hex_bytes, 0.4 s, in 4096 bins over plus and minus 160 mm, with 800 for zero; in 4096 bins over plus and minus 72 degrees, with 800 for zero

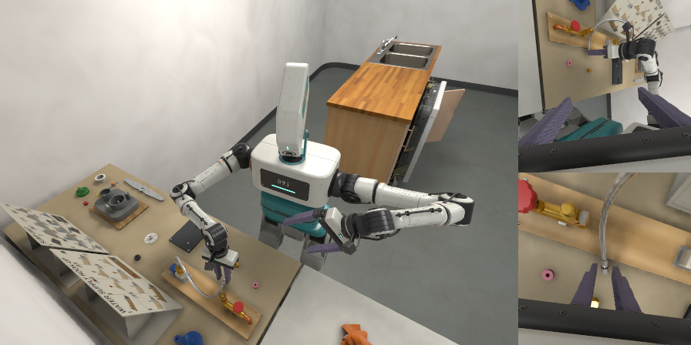R -189 989 516, -3 100 -8, -92 0 39, 28. L 97 718 509, -72 63 30, -58 -78 23, 128. Base. Camera 1033, -3 65 76, 100 5 0

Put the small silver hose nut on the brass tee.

805801845800800800C74800800800800800800000800800800
